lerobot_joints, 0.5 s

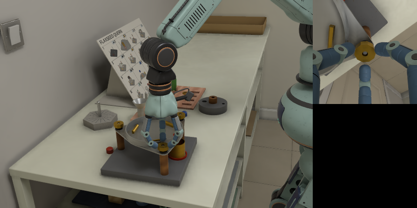R joints -47 45 84 -4 48 -60, 396 424 134, 0 0 -100, -32 95 0, 32, tips 0 -24 147, 21 12 146, -21 12 146. Torso joints 318. Base. Camera 87 1248 647, 33 -85 -41, -94 -34 -5
{"j1.pos": -46.5, "j2.pos": 45.1, "j3.pos": 84.1, "j4.pos": -4.0, "j5.pos": 48.0, "j6.pos": -59.6, "grip.pos": 23, "thumb_x.pos": 0.0, "thumb_y.pos": -24.4, "thumb_z.pos": 146.6, "index_x.pos": 20.8, "index_y.pos": 11.9, "index_z.pos": 146.4, "middle_x.pos": -20.8, "middle_y.pos": 12.1, "middle_z.pos": 146.4, "t1.pos": 318.2, "forward.pos": 0.0, "left.pos": 0.0, "turn_left.pos": 0.0}

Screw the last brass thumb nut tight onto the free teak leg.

{"j1.pos": -46.4, "j2.pos": 45.6, "j3.pos": 84.0, "j4.pos": -3.9, "j5.pos": 47.6, "j6.pos": -113.2, "grip.pos": 23, "thumb_x.pos": 0.0, "thumb_y.pos": -24.1, "thumb_z.pos": 146.7, "index_x.pos": 21.3, "index_y.pos": 11.5, "index_z.pos": 146.4, "middle_x.pos": -21.1, "middle_y.pos": 12.2, "middle_z.pos": 146.5, "t1.pos": 318.2, "forward.pos": 0.0, "left.pos": -0.1, "turn_left.pos": 0.0}
